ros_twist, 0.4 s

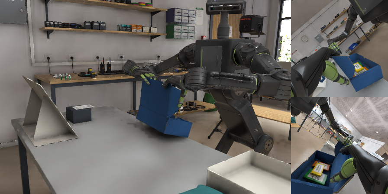R 415 -76 989, -4 54 -84, -13 83 54, 94, tips 15 -9 124, 21 101 126, 4 100 125, -11 106 121, -28 96 106. L 420 149 998, -6 -56 -82, 15 81 -56, 94, tips 15 7 124, 21 -101 125, 5 -104 125, -15 -107 122, -28 -100 104. Base. Camera 1013 1016 1202, -45 -87 -20, -89 46 1

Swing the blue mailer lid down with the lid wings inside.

right_twist: {linear: {x: 0.026, y: -0.023, z: 0.086}, angular: {x: 0.00, y: 0.00, z: 0.00}}
right_gripper: {position: 0.092}
right_thumb: {thumb_x: 0.001, thumb_y: 0.003, thumb_z: 0.001}
right_index: {index_x: 0.000, index_y: 0.000, index_z: 0.000}
right_middle: {middle_x: 0.000, middle_y: 0.000, middle_z: 0.000}
right_ring: {ring_x: -0.002, ring_y: -0.006, ring_z: 0.002}
right_little: {little_x: 0.004, little_y: 0.009, little_z: -0.005}
left_twist: {linear: {x: 0.023, y: 0.031, z: 0.098}, angular: {x: 0.00, y: 0.00, z: 0.00}}
left_gripper: {position: 0.094}
left_thumb: {thumb_x: 0.000, thumb_y: 0.000, thumb_z: 0.000}
left_index: {index_x: 0.000, index_y: 0.000, index_z: 0.000}
left_middle: {middle_x: -0.001, middle_y: 0.002, middle_z: 0.000}
left_ring: {ring_x: 0.008, ring_y: 0.000, ring_z: -0.001}
left_little: {little_x: 0.000, little_y: 0.000, little_z: 0.000}
cmd_vel: {linear: {x: 0.000, y: 0.000}, angular: {z: 0.000}}
